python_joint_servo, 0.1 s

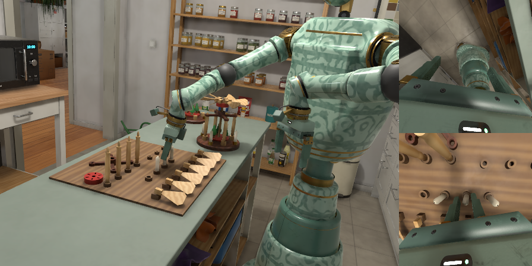R joints 63 12 -73 53 75 -89 96, 589 -145 57, 19 -10 -98, -48 -88 0, 26. L joints 86 45 -107 134 99 -93 119, 298 163 160, -1 0 -100, 0 -100 0, 110. Torso joints 419. Base. Camera 945 907 504, -40 -87 -30, -92 39 10
right.servo_j([1.100, 0.217, -1.279, 0.930, 1.301, -1.549, 1.682])
right.gripper.move(0.026)
left.servo_j([1.496, 0.788, -1.864, 2.334, 1.720, -1.630, 2.084])
left.gripper.move(0.110)
torso.move(0.419)
base.move(0.000, 0.000, 0.000)

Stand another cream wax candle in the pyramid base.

right.servo_j([1.101, 0.216, -1.278, 0.927, 1.302, -1.550, 1.681])
right.gripper.move(0.010)
